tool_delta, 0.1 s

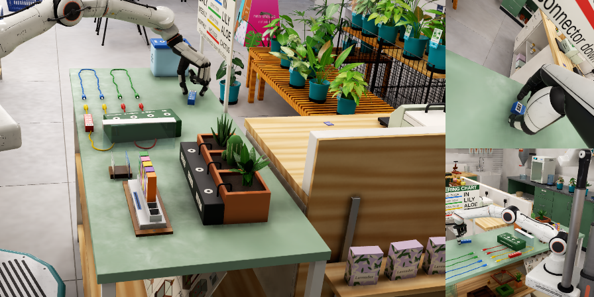R -56 749 2168, -1 100 -9, 100 0 -3, 24, tips 22 35 177, 21 98 178, 9 62 106, -14 57 93, -30 55 84. Base. Camera 773, 3 41 91, 100 -7 0

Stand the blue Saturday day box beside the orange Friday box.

R500500500500500501496t500504500i500496500m500500500r500500500l500500500 B500500500
